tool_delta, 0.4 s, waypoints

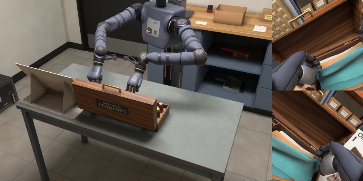R -240 958 1464, 4 99 -10, -33 -8 -94, 2, tips 16 41 123, 23 59 125, 6 58 124, -10 43 56, -22 42 51. L -53 958 1402, -20 98 -2, 33 8 94, 1, tips 17 -42 122, 23 -59 125, 6 -58 124, -10 -43 56, -22 -42 51. Base. Camera 1885, -1 56 83, 100 1 0

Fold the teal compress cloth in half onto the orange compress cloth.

R501488488503500496498t500515494i498491497m500493497r500500500l500500500 L501522487498499495499t501488495i499509497m500506497r500500500l500500500 B500500500
